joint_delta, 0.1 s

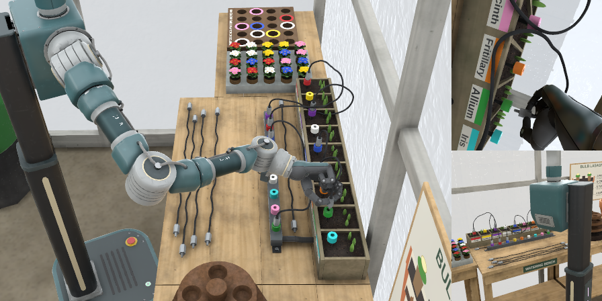R joints 21 65 -38 88 -14 -56 22, 559 -585 153, 10 -92 -37, 100 9 3, 2, tips 15 34 106, 18 58 108, 7 45 62, -10 43 55, -22 42 50. Torso joints 763. Base. Camera -40 -1353 1192, 28 69 -67, 92 -40 -3

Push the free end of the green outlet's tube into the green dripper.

R494498503499484501516498t503510495i502489494m500500500r500500500l500500501 B500500500
